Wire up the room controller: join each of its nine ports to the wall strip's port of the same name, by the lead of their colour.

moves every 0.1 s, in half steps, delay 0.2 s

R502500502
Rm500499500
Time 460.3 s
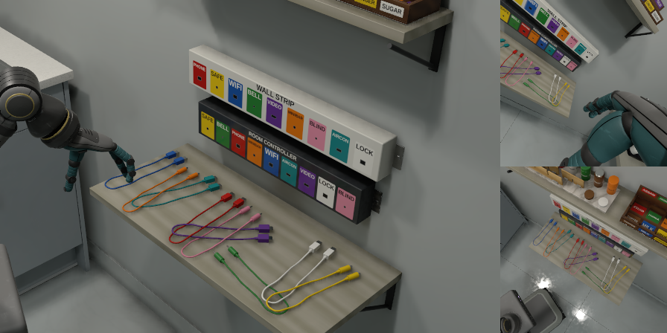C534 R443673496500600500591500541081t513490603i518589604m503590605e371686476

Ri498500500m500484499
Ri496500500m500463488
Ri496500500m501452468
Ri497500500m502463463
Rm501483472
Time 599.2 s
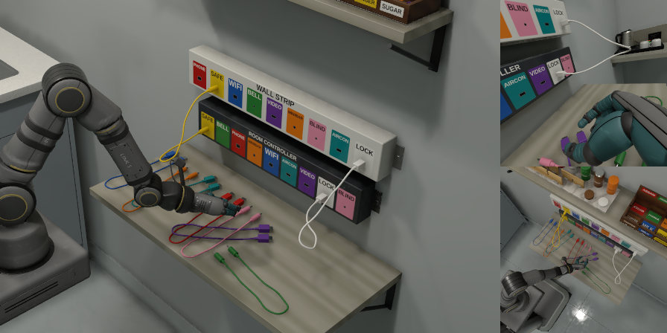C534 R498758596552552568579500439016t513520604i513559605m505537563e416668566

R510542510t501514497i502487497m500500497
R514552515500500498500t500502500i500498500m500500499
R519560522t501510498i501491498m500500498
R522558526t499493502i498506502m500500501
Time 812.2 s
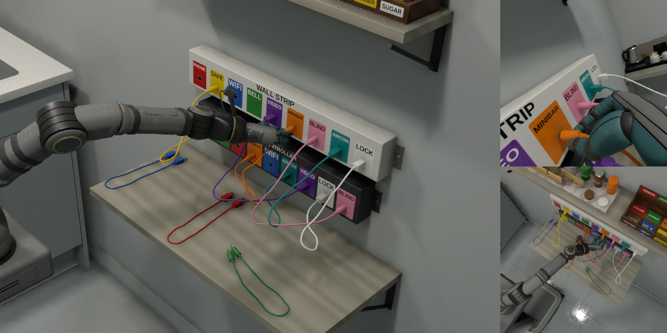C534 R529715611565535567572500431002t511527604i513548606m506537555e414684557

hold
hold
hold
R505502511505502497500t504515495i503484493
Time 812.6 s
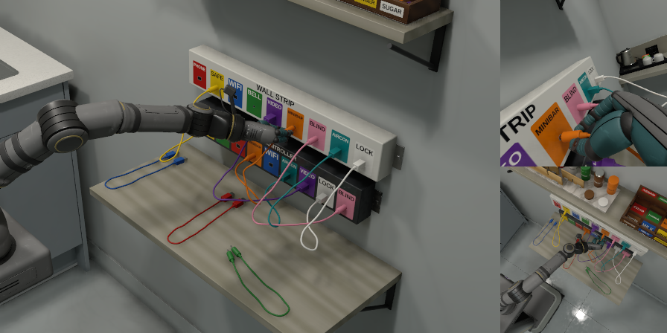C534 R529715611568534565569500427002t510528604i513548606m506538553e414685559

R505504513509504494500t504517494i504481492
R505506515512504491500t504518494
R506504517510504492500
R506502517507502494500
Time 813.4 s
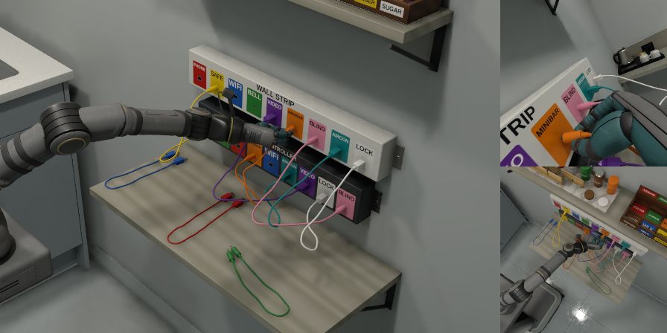C534 R530715612572526564566501425002t508529604i513548606m506538553e415686559

R503500505500500500500t505506498i501493496m500500503
R503500503t505497500i500505499m500497506
R500500502t504493501i499509500m500499508
Rt505493501i500509500m499499507
hold
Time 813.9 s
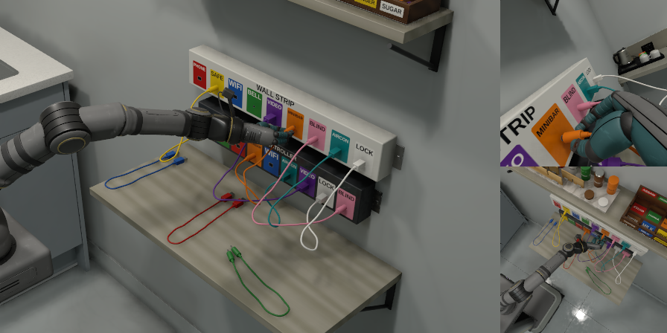C534 R530715612572526564566501425004t510527604i513550605m506536556e415686559

R497500495503500495500t501498500i500502500m499500503e501502487
R492502492507498492500m500501502
R487504489508498490500m500501502
R485504489510498490500
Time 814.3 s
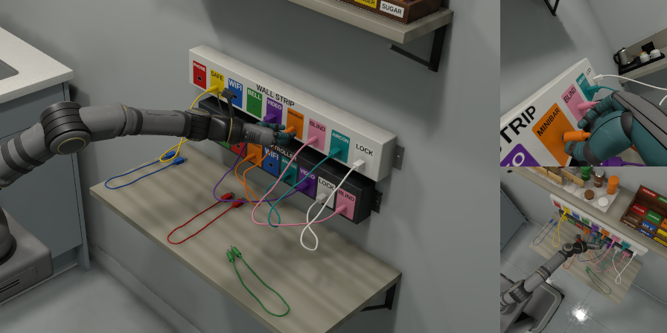C534 R529716612573524564566501425013t513522604i513557605m505536563e415686559

R488504490515496484500
R492504493518494480500
R496506493521494477500m500500499
R497506497521494477500
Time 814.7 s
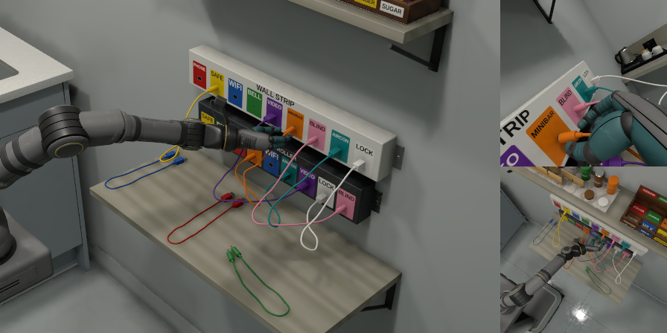C534 R527716610573514567567501426013t513522604i513557605m505537564e415685555

R498504498517496484500m500499498
hold
hold
hold
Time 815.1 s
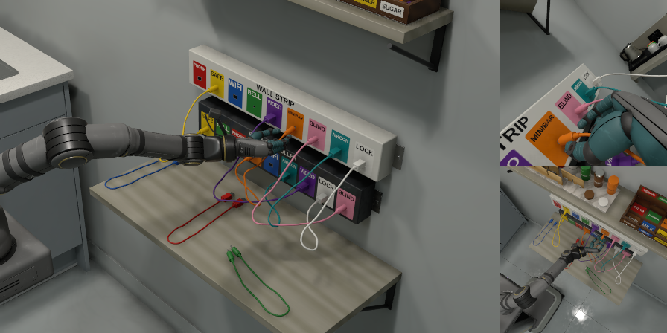C534 R526716609572497570570502428013t513522604i513557605m505537563e417690551

hold
R504502499500498500500t500504500i500495500
R508506498
Rt499504500i500495500
Rt499504500i500494500m500501501
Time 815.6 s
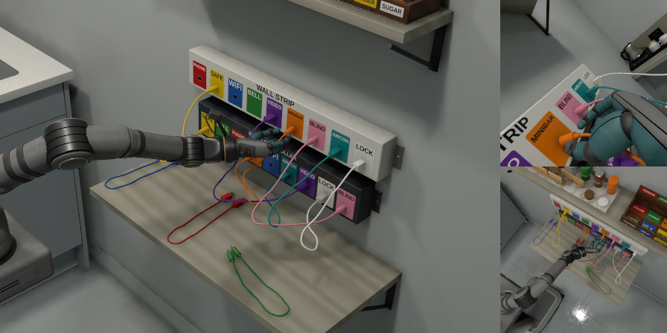C534 R527716609571496570570502429010t513523604i513555606m505536562e418690551

Ri500495500
Rt500504500i501494500
Rt500504500i501494500
Rt500504500i501494499
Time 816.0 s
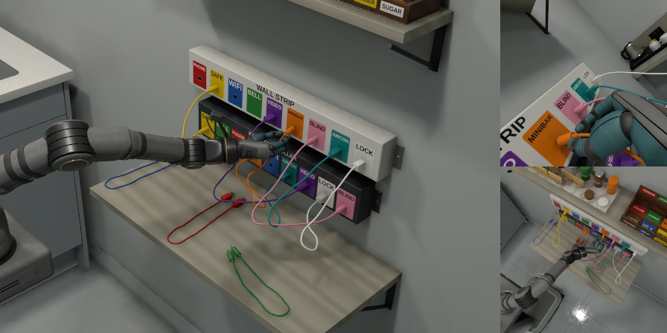C534 R527717609571496570570502429003t512527604i513549606m505537562e418691551

Rt500504500i500497499
Rt500503499i500495498
Rt500506498i501492497m500500498
Rt501506498m500500497
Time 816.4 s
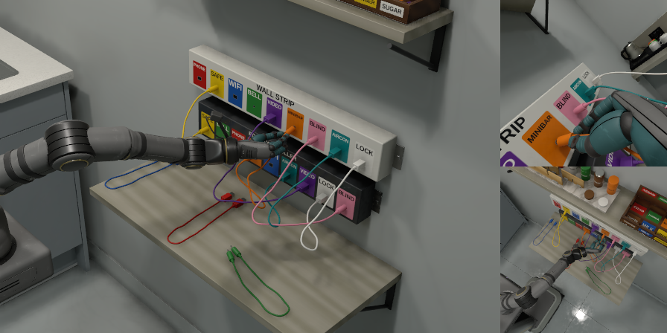C534 R527717609571496570570502429000t513530605i514546606m505537562e418691551

hold
Rm500500497
Ri502492497
Rm500500497
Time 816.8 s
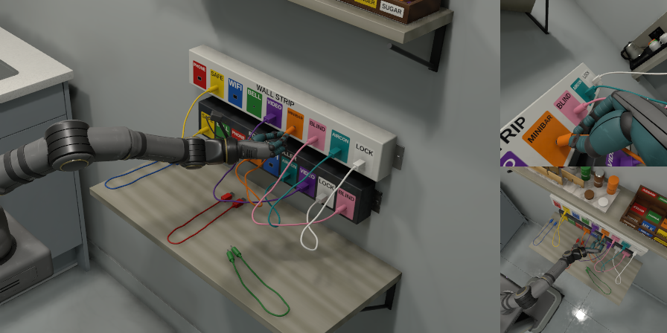C534 R527717609571496570570502429000t513530604i514545605m505537560e418691551

hold
Ri501492498m500500497
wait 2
Rt500505499i500494498
Rm500500501
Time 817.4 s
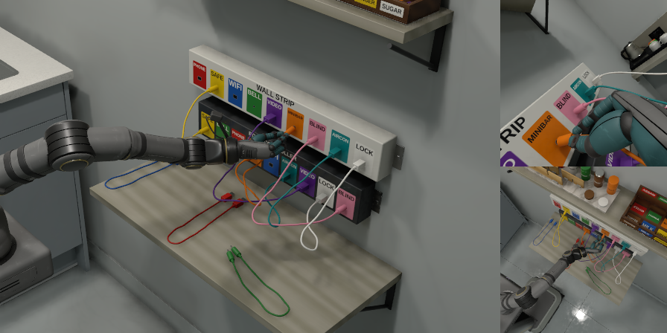C534 R527717609571496570570502429000t513530604i515544606m505537555e418691551

R503500503
R505498505500502502500m500500502
R506496507501504506500
R504494509502506510500
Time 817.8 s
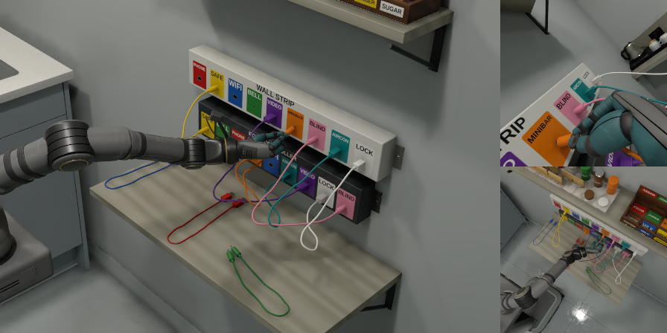C534 R527717609571496570570502429000t512529605i514543606m505537556e418691551

R504492509503508512500
R504492509503510512500t502507498i501494498
R504492509502508508500t503508498i501493498m500500499
Rt503508498i501493497
